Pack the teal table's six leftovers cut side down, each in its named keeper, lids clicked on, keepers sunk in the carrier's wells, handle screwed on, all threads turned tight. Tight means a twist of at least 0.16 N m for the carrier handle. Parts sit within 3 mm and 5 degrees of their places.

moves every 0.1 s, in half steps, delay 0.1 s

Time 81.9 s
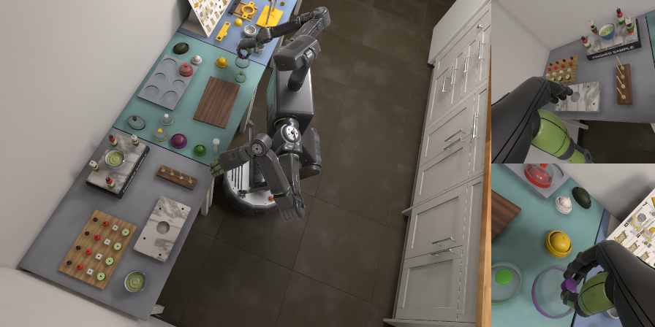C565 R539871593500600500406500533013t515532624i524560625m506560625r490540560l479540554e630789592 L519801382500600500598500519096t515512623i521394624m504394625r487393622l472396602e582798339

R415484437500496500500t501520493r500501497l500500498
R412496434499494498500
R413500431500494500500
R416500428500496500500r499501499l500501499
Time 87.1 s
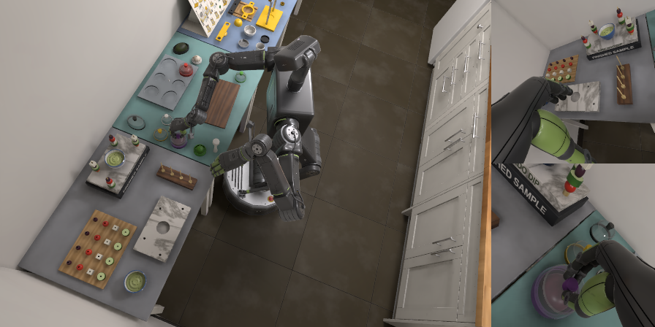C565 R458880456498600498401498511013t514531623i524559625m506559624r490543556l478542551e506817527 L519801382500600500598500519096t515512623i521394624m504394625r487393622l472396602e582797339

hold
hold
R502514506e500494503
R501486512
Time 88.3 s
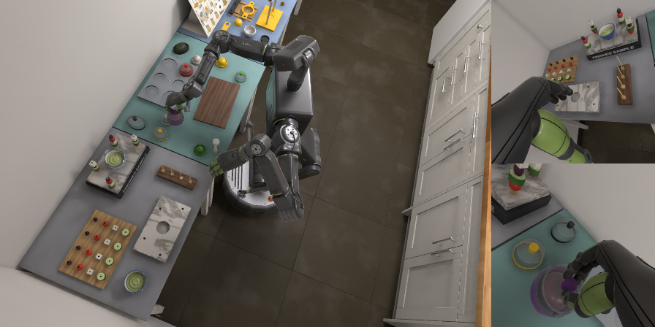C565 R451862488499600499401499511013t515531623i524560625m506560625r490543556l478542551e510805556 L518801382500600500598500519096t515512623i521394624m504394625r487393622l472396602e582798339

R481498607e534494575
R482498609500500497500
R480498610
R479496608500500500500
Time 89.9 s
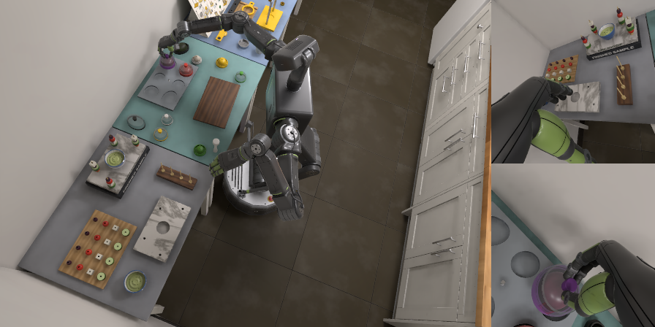C565 R432865580501600499401501510013t514531624i524560625m506560625r490543556l478542551e531806587 L518801382500600500598500519096t515512623i521394624m504394625r487393622l472396602e582798339

R496506531
R499500508
hold
hold
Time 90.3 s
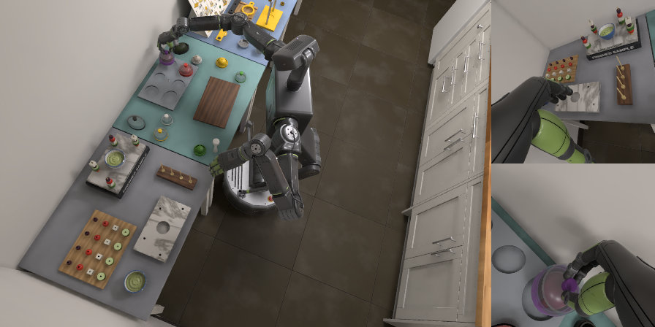C565 R431866584501600500401501510013t514531624i524560625m506560625r490543556l478542551e531807586 L518801382500600500598500519096t515512623i521394624m504394625r487393622l472396602e582798339

hold
hold
hold
R503496498
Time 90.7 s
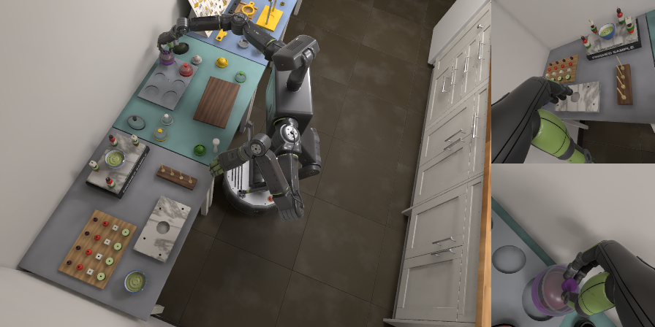C565 R431866584501600500401501510013t514531624i524560625m506560625r490543556l478542551e531807586 L518801382500600500598500519096t515512623i521394624m504394625r487393622l472396602e582798339

hold
R502496499
hold
hold
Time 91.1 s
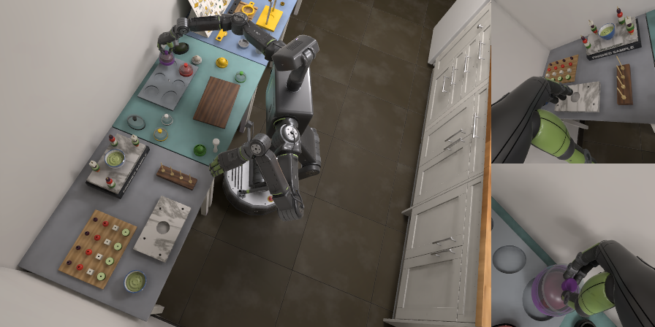C565 R431866584501600500401501510013t514531624i524560625m506560625r490543556l478542551e531807587 L518801382500600500598500519096t515512623i521394624m504394625r487393622l472396602e582798339

hold
Rt503521493m500490496
R503498500
R506506501498500494500
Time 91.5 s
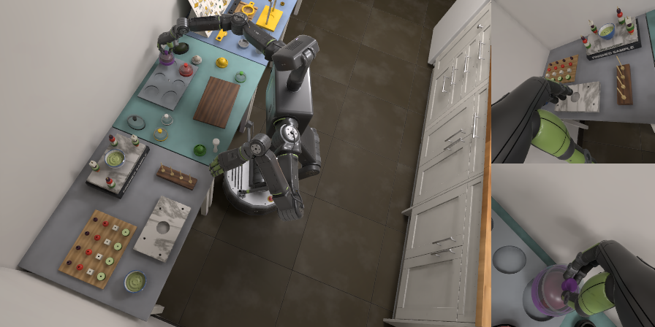C565 R431866584501600500401501510013t514531624i524560625m506560625r490543556l478542551e531807586 L518801382500600500598500519096t515512623i521394624m504394625r487393622l472396602e582798339

R508520501496500488500
R507534502497500490500
R504542502
R503536500
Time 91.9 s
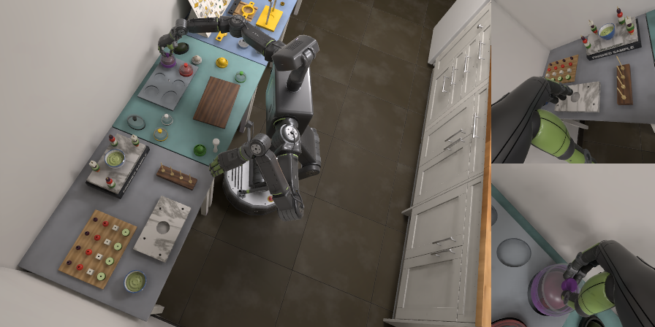C565 R432873584507600498401507510013t514531624i524560625m506560625r490543556l478542551e528810584 L518801382500600500598500519096t515512623i521394624m504394625r487393622l472396602e582798339

R503524500
R502510499
R502502499
hold
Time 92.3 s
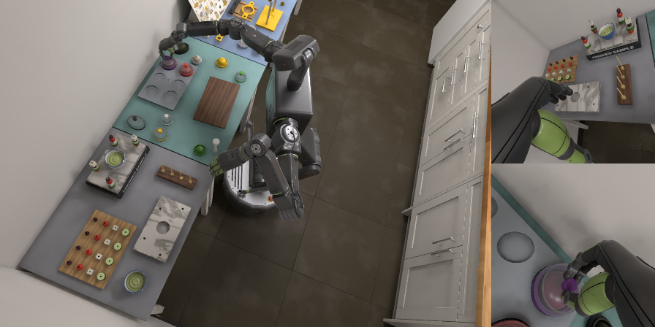C565 R432877584507600498401507510013t514531624i524560625m506560625r490543556l478542551e528812583 L518801382500600500598500519096t515512623i521394624m504394625r487393622l472396602e582798339

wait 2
Rt501511497i499495498m500495498
R503496500500498500500t499500500i500499500m500499500
Rt500498500i500502500m500502500
Rt500496500i500504500m500504500
Rt501495500i500508500m500507500r500499502l500499501
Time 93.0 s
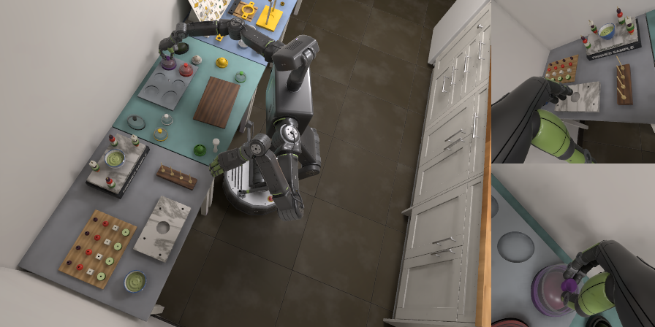C565 R432877584507600498401507509017t514529625i524561626m506561625r490543556l478542551e528812583 L518801382500600500598500519096t515512623i521394624m504394625r487393622l472396602e582798339

R502492499m500507500r500497503l501498505
R502474499t501499500i499504500m500504500r500498506l500499504
R507456500r500499504l501498504
R535462496500492500500l500499504
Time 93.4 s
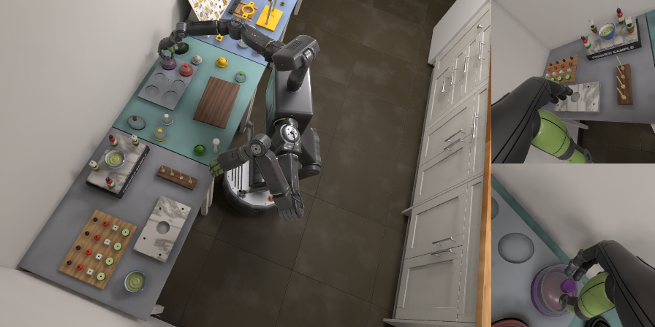C565 R432874584507600498401507509028t515525624i524568625m506568625r490540560l478540555e529810584 L518801382500600500598500519096t515512623i521394624m504394625r487393622l472396602e582798339

R567480492500482500500r500501504l501499504e564480555
R594492489498476501500e584482564
R610494487498472501500r500500502
R615496486498470501500r500500502l500500501
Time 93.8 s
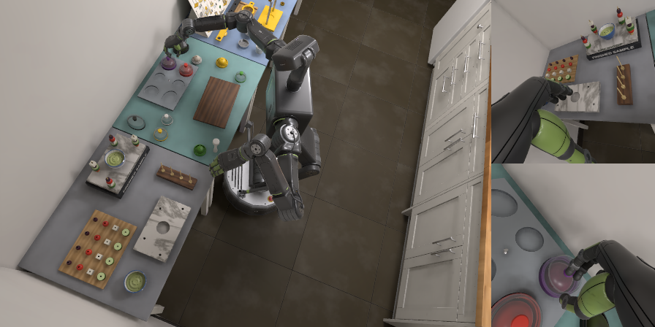C565 R447870582506600499400506496027t515526624i523568625m506568625r490541564l479539559e546806597 L518801382500600500598500519096t515512623i521394624m504394625r487393622l472396602e582797339

R614496484498468501500r500499501
R612498486498468501500
R612496486498470501500r500499501
R614496484498470501500
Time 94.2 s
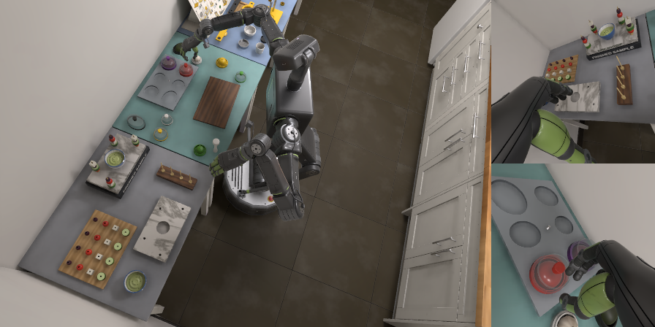C565 R471869580505600501404505473027t515526624i523568625m506568625r490540565l479539560e567804605 L518801382500600500598500519096t515512623i521394624m504394625r487393622l472396602e582797339

R614496484498468501500
R612496486498468501500
R612496486498468501500
R610496487498470501500e593482497
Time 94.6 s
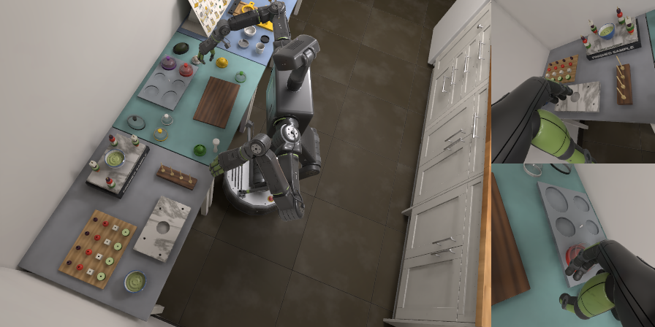C565 R495869577502600502412503452027t515526624i523568625m506568625r490540566l479539560e587800607 L519801382500600500598500519096t515512623i521394624m504394625r487393622l472396602e582797339

R610498487498470501500e594484489
R610498487497468500500e591486484
R610500487497468500500e589484478
R610504487497470502500e585488470
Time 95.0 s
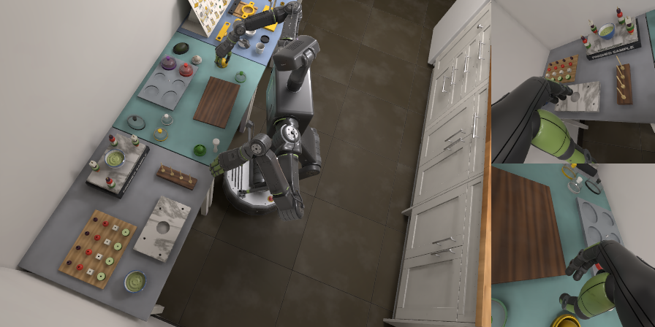C565 R519868574501600501426502433027t515526624i523568625m506568625r490540566l479539560e607796604 L519801382500600500598500519096t515512623i521394624m504394625r487393622l472396602e582797339

R606510488498470501500e583492467
R581520491497478500500e556496475
R555526493497486500500
R525518496499492498500
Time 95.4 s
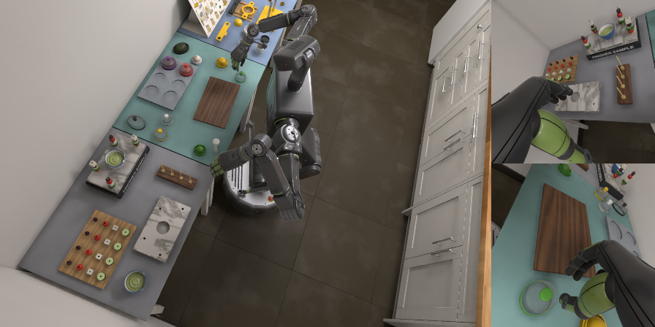C565 R539872572500600500439500421027t515526624i523568625m506568625r490540566l479539560e621795598 L519801382500600500598500519096t515512623i521394624m504394625r487393622l472396602e582798339

R506508501
hold
hold
R499498498500500500500
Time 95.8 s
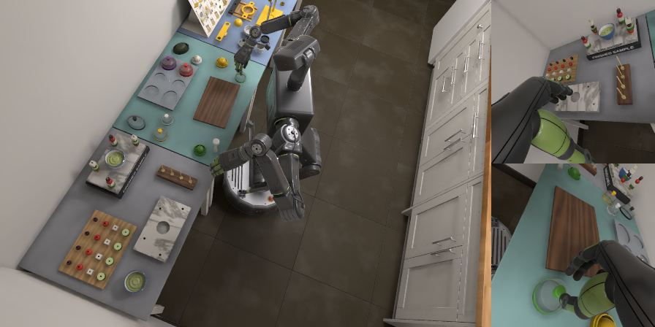C565 R541874572500600500441500419027t515526624i523568625m506568625r490540566l479539560e621795598 L519801382500600500598500519096t515512623i521394624m504394625r487393622l472396602e582798339

hold
R498504504
R497514510
R494524509
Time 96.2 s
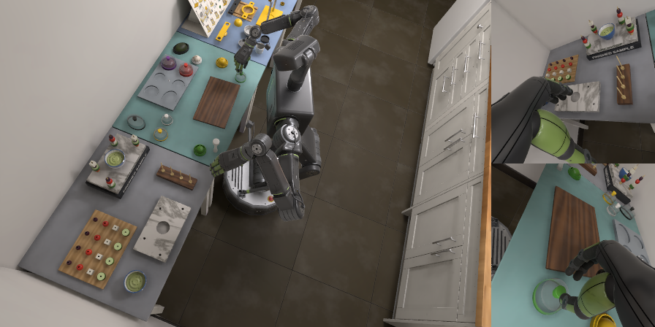C565 R541875572500600500441500419027t515526624i523568625m506568625r490540566l479539560e620795599 L519801382500600500598500519096t515512623i521394624m504394625r487393622l472396602e582798339

R496534505
R498536501
R500528500
R500516500
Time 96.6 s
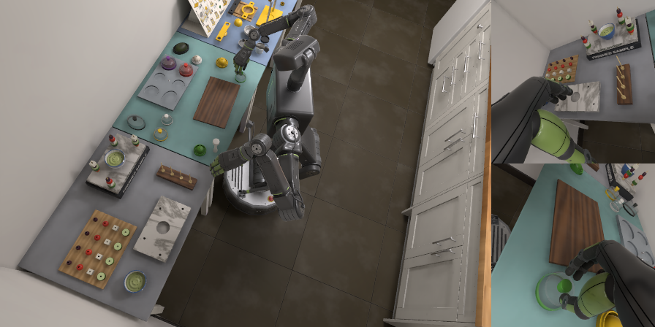C565 R541882573500600500441500419027t515526624i523568625m506568625r490540566l479539560e617796600 L519801382500600500598500519096t515512623i521394624m504394625r487393622l472396602e582798339

R500506500
hold
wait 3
R497500500
R494500499
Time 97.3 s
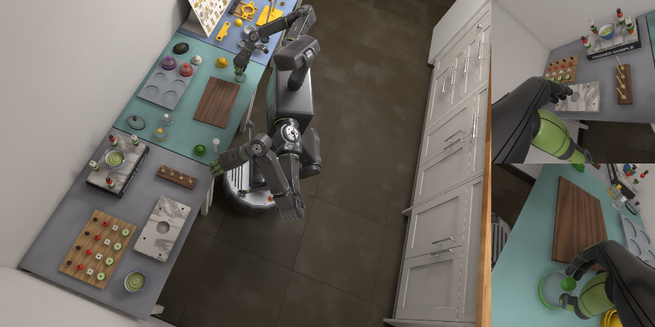C565 R541883573500600500441500419027t515526624i523568625m506568625r490540566l479539560e616797601 L519801382500600500598500519096t515512623i521394624m504394625r487393622l472396602e582798339

hold
hold
hold
Rt500505500i500495500m500495500
hold
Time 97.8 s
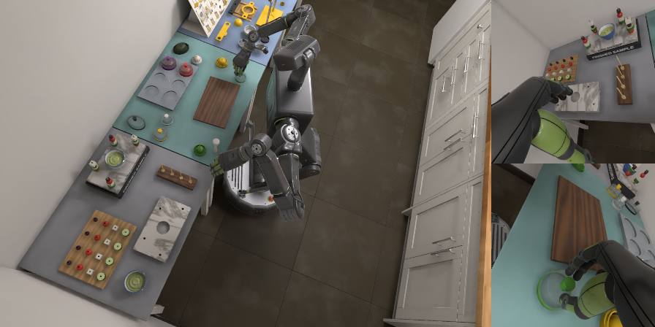C565 R540883573500600500441500419027t515526624i523568625m506568625r490540566l479539560e616797601 L519801382500600500598500519096t515512623i521394624m504394625r487393622l472396602e582798339

R502500499t500505500i500495500m500495500
Rt500504500i500495500m500495500
R500500500500498500500t500499500i500499500m500495500
Rt500499500m500495500
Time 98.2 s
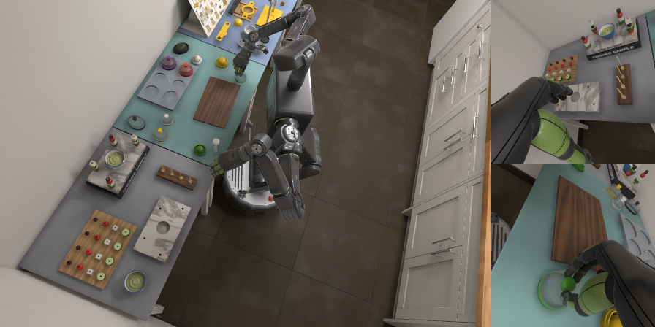C565 R540883573500600500441500419016t515531625i524563626m506562626r490540566l479539560e616797601 L519801382500600500598500519096t515512623i521394624m504394625r487393622l472396602e582798339

Rt500505499i500496499m500498499
R499496498t501514496i499493498m500496498r500501498l500501498
R495474494500504500500t501516496i499493498r500500497l501500497
R487450482500508500500t502516495i499492497m500495497l501501497
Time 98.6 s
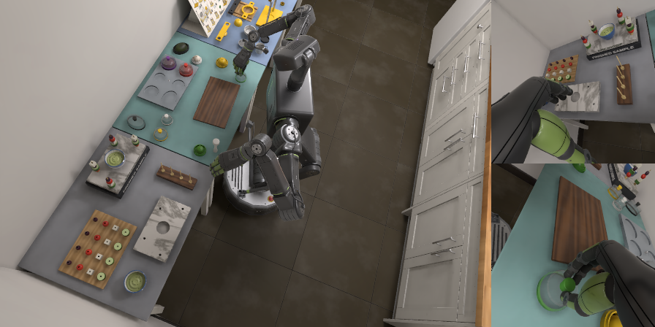C565 R540883573500600500442500419014t515531624i524562626m506560625r490540565l478539559e617796600 L519801382500600500598500519096t515512623i521394624m504394625r487393622l472396602e582798339

R470446457500512500500m500494497r500500497l501501497
R452456433500514500500i499491497r500500497
R440474417502516499500l500500498e438504524
R437490410502518499500r500500497l500500498
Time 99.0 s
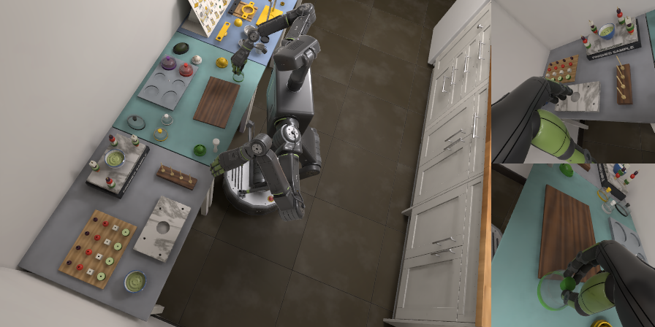C565 R533873563500600501434500425013t515532624i524562625m507560625r490540561l479540555e610794603 L519801382500600500598500519096t515512623i521394624m504394625r487393622l472396602e582798339

R436494405499518498500t502516495m499493497l500500498
R439494403497518500500t503518494i498490497m499492497r500500497l500501498
R442496403498518501500t503520493i497489496m499491496r500501498l500501498
R446494403500520500500t503521493i497488496
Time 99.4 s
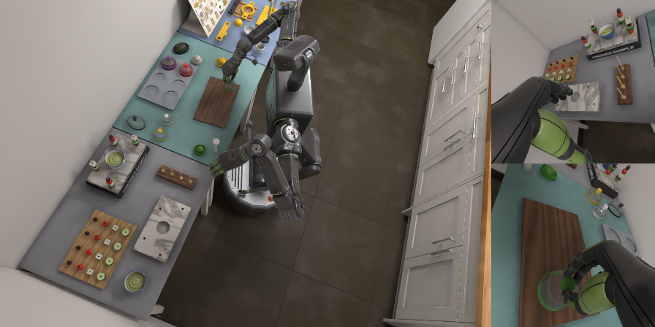C565 R520872542500600501425501434013t515532624i525562625m506559625r491540558l479541553e587801607 L519801382500600500598500519096t515512623i521394624m504394625r487393622l472396602e581798339

R448494401500520500500r499501499l500501498
R448494401500520500500r499501499e354536473
R451496402500518500500e352532454
R454496399500518500500e356530439
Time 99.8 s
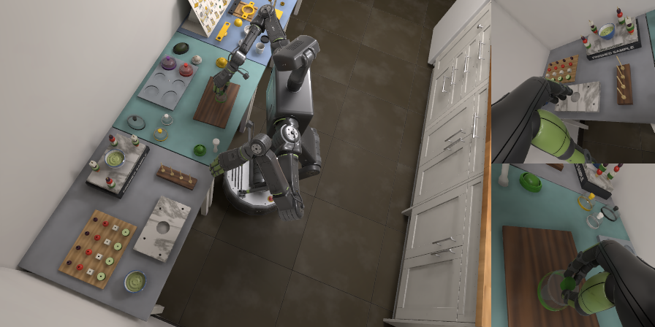C565 R508870520500600501417500445012t515533624i524562625m506559625r490541557l478542551e555809602 L519801382500600500598500519096t515512623i521394624m504394625r487393622l472396602e582797339

R457496397500518500500i498487496r500501499
R460494395501518502500
R465496394501518502500
R468494394500518500500
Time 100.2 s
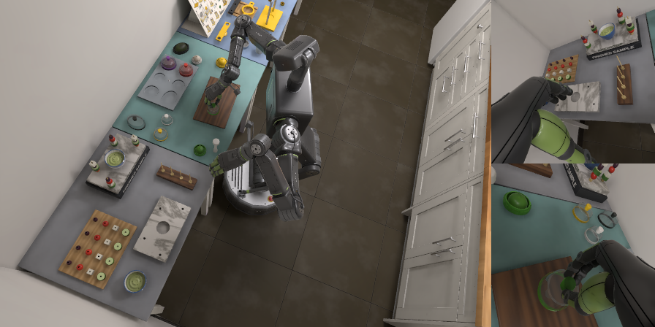C565 R499870497500600501410500457012t515533624i524562626m506559625r490542556l478542551e528816582 L518801382500600500598500519096t515512623i521394624m504394625r487393622l472396602e582798339

R470494395500518500500e415516384
R472494393501518502500
R474494392501516502500
R476494392498516501500
